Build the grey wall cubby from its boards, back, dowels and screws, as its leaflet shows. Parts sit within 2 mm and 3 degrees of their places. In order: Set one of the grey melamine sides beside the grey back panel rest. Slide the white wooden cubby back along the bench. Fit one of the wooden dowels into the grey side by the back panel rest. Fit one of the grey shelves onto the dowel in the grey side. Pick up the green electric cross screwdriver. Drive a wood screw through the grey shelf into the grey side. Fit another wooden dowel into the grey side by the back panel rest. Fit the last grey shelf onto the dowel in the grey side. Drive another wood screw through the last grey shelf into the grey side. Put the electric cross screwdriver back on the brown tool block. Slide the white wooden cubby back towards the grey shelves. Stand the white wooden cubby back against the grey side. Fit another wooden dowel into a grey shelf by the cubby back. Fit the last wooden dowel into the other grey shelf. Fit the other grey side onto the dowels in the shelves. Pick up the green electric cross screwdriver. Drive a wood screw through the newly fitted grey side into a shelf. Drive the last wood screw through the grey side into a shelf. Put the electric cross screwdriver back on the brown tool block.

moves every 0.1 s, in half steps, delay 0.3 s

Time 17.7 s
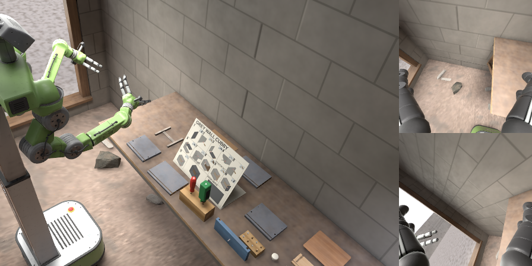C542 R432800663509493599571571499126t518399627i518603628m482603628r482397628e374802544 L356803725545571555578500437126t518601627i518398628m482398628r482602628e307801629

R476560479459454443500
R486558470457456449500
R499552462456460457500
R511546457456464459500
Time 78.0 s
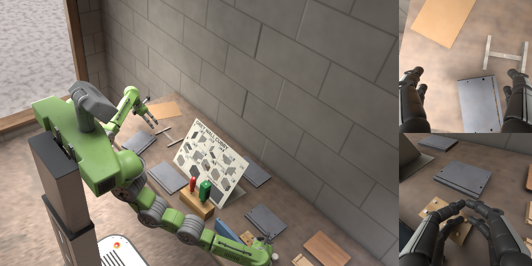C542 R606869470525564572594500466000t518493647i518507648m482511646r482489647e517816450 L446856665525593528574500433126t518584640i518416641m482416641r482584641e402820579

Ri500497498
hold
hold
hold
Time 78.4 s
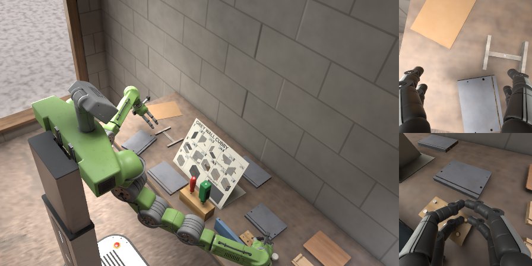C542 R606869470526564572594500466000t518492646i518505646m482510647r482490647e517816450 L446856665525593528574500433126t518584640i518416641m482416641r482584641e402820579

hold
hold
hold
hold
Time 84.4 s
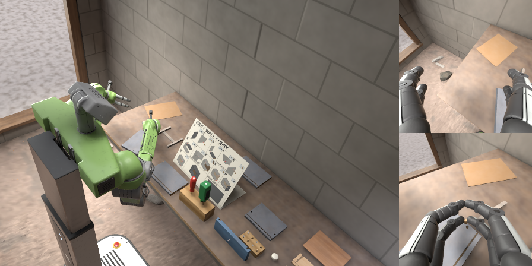C542 R454861656487564576598500517000t518493646i518506646m482510647r482490647e457823531 L400832675523571567595500468126t518584640i518416641m482416641r482584641e388829568

L501498496
R501498496
hold
hold
hold
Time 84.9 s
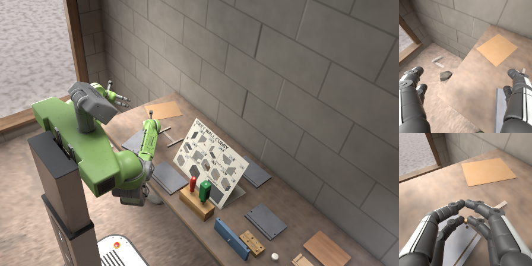C542 R454862656487564575598500517000t518493646i518506646m482510647r482490647e457823531 L401832675523571567595500468126t518584640i518416641m482416641r482584641e388829568

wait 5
R504516493
R505534488
R505534488
R502522494
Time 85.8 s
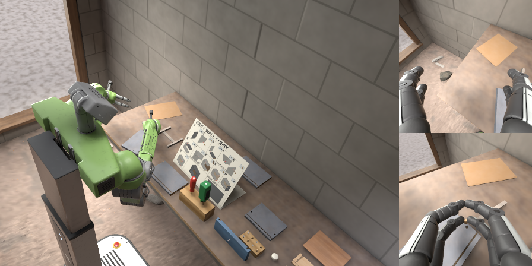C542 R455862656487564576598500517000t518493646i518506646m482510647r482490647e457823531 L401832675523571567595500468126t518584640i518416641m482416641r482584641e388829568

R501516496500498500500
R500514497
R500508497
hold
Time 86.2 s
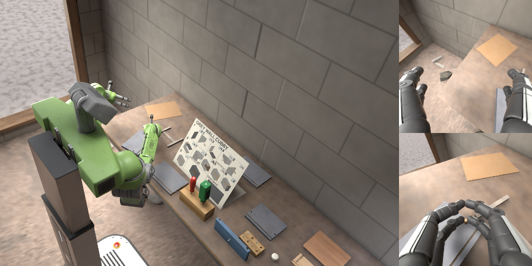C542 R455868654487564576598500517000t518493646i518506646m482510647r482490647e458826530 L401832675523571567595500468126t518584640i518416641m482416641r482584641e388829568

hold
hold
hold
hold
hold
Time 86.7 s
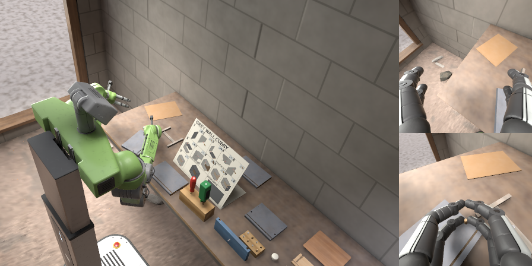C542 R455870654486564575598500518000t518493646i518506646m482510647r482490647e458826530 L401832675523571567595500468126t518584640i518416641m482416641r482584641e388829568

hold
Rt500501499i500497499m500495498r500505498
Rt500497500i500502500m500499499r500501499
Rt500493501i500508501m500504500r500496500
Rt500492501i500510501m500506500r500494500
Rm500506500r500494500
Rt500497500m500504500
Rr500498500
hold
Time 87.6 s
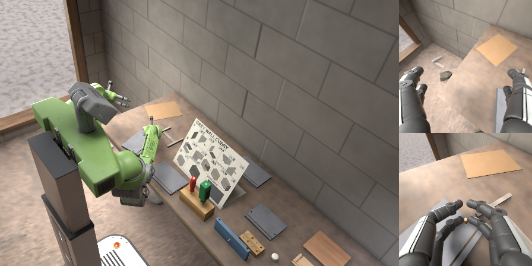C542 R455871654486564575598500518009t518487647i518512647m482513647r482487646e458826530 L401832675523571567595500468126t518584640i518416641m482416641r482584641e388829568

hold
hold
R500482497
R497468497
R488472495
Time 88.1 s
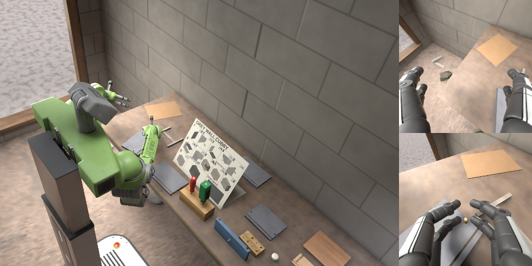C542 R455871654486564575598500518016t518484647i518516647m482517647r482483646e458826530 L401832675523571567595500468126t518584640i518416641m482416641r482584641e388829568

R480486493
R481500494
R488512495
R495518496
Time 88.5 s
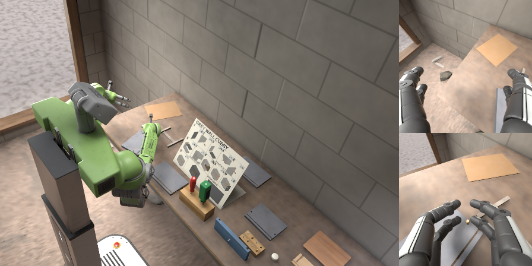C542 R454866654486564575598500518016t518484647i518516647m482517647r482483646e457825530 L401832675523571567595500468126t518584640i518416641m482416641r482584641e388829568

R498518496
R498524496m500500501
R498526496
R498524496m500500501
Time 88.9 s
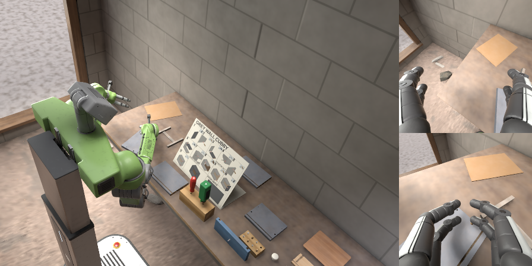C542 R452867654486564576598500518016t518484647i518516647m482517646r482483646e456826529 L401832675523571567595500468126t518584640i518416641m482416641r482584641e388829568

R498522496497500500500
R498522496
hold
Rm500501502
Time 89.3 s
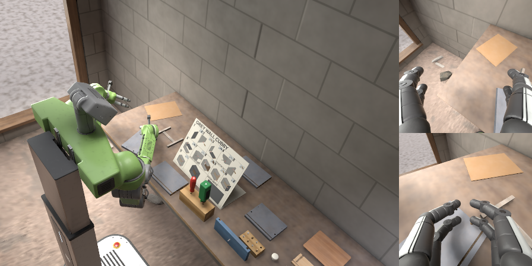C542 R452868654487563576598499518016t518484647i518516647m482516646r482483646e456826529 L401832675523571567595500468126t518584640i518416641m482416641r482584641e388829568

hold
R497516495t500497500i500503500m500504503r500497500
R497494495t500491500i500509500m500511503r500492500
R498466496t500486500i500514500m500519502r500487500
R500440497t500484500i500517500m500526500r500483500 L500496497
R501432496t500483500i500518500r500482500
R500458494t500483500i500519500m500516499r500481500
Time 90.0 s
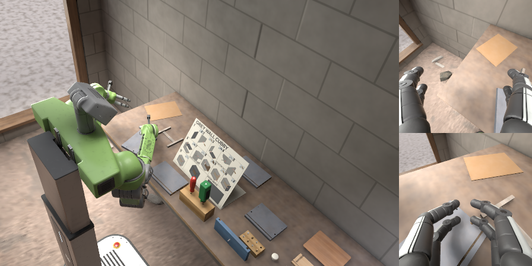C542 R451868653487565575598499518022t518481647i518519647m482518647r482481646e456826529 L401832675523571567595500468126t518584640i518416641m482416641r482584641e388829568

R500484497t500482500i500519500m500513499r500481500
Rt500482500i500519499m500515499r500481500
Rt500482499i500519499m500517499r500481499
Rt500481499i500519499m500518499r500481499
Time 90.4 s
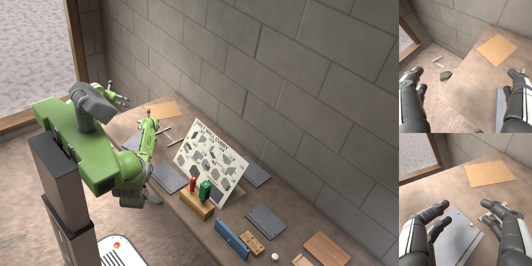C542 R452857653486564575598500518064t518460647i518539647m482543647r482461647e456823529 L401831675523571567595500468126t518584640i518416641m482416641r482584641e388829568

Rt500483499i500518499m500519499r500482499
R500492497t500484497i500518496m500518496r500482496 L501494496
R500480497t500485494i500516493m500516493r500484493e500484503 L501482496e500484500
R500466497t500488494r500489494e500470503 L500466497e500468500
